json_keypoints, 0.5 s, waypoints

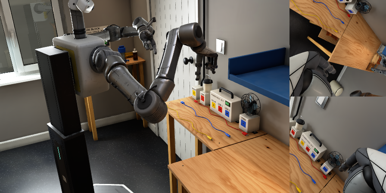R 370 -564 402, 0 0 -100, 100 0 0, 71, tips 9 -10 133, 17 108 136, 6 47 80, -11 43 71. L 379 -173 496, -59 -79 16, -17 31 94, 73, tips 9 10 133, 16 -112 134, 6 -47 81, -11 -43 71. Camera -619 -1432 845, 55 74 -38, 78 -62 -7
{"right": {"points": [370.2, -564.4, 522.2, 324.4, -564.1, 402.3, 415.8, -564.1, 402.1], "thumb": [8.7, -10.1, 133.0], "index": [16.6, 107.6, 135.7], "middle": [6.3, 47.3, 79.9], "ring": [-10.9, 43.2, 71.2]}, "left": {"points": [449.9, -78.0, 477.3, 371.1, -158.3, 540.0, 386.6, -187.4, 452.6], "thumb": [8.7, 10.2, 133.0], "index": [16.4, -111.9, 134.4], "middle": [6.4, -46.9, 80.6], "ring": [-10.9, -43.3, 71.5]}}

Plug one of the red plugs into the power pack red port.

{"right": {"points": [370.2, -564.1, 522.1, 324.3, -564.1, 402.1, 416.0, -564.0, 402.1], "thumb": [8.8, -9.9, 133.1], "index": [16.9, 112.2, 134.4], "middle": [6.3, 47.3, 79.8], "ring": [-10.9, 43.2, 71.1]}, "left": {"points": [554.6, -4.5, 405.5, 652.4, -36.2, 483.1, 613.5, -112.3, 444.5], "thumb": [8.8, 9.9, 133.1], "index": [16.9, -112.4, 134.8], "middle": [6.4, -46.8, 81.1], "ring": [-10.6, -43.2, 71.9]}}
